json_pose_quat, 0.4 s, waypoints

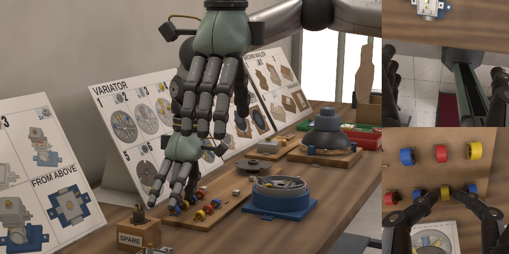R 635 -76 898, 0 6 -100, 2 100 6, 19, tips 0 -19 145, 23 102 129, 0 18 147, -23 102 129. L 414 255 1152, 0 0 -100, 0 -100 0, 126, tips 0 76 145, 23 -74 147, 0 -74 147, -23 -74 147. Base. Camera 110 1018 1309, 41 -89 -21, -91 -42 0
{"right": {"position": [0.635, -0.076, 0.898], "rotation": [0.002, 0.011, 0.999, 0.030], "gripper": 0.019, "thumb": [0.000, -0.019, 0.145], "index": [0.023, 0.102, 0.129], "middle": [0.000, 0.018, 0.147], "ring": [-0.023, 0.102, 0.129]}, "left": {"position": [0.414, 0.255, 1.152], "rotation": [0.000, 1.000, 0.000, -0.001], "gripper": 0.126, "thumb": [0.000, 0.076, 0.145], "index": [0.023, -0.074, 0.147], "middle": [0.000, -0.074, 0.147], "ring": [-0.023, -0.074, 0.147]}, "base": [0.000, 0.000, 0.000]}

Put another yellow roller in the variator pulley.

{"right": {"position": [0.635, -0.076, 0.897], "gripper": 0.010, "thumb": [0.000, -0.014, 0.145], "middle": [0.000, 0.013, 0.147]}}
